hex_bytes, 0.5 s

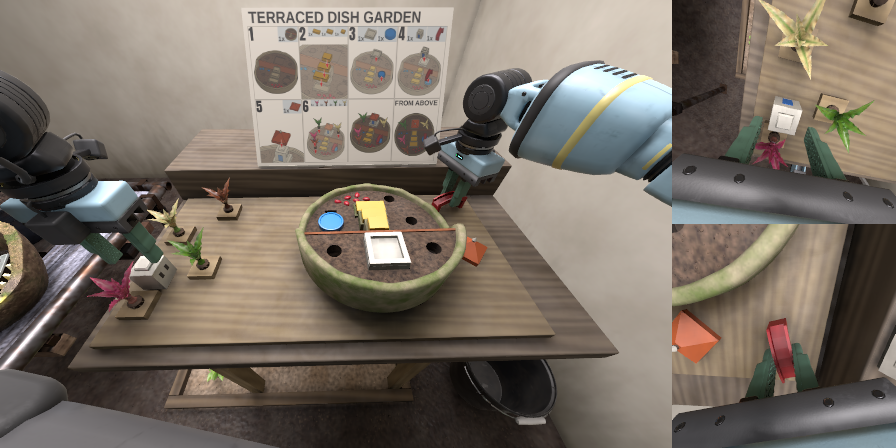R 261 325 398, 2 100 1, -33 0 95, 21. L -316 283 207, 0 100 0, 100 0 3, 54. Base. Head 9 46. Camera 378, 0 72 69, 100 0 0

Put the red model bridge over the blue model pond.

8797F75468138066CCE26800800800800800800818800800800800800
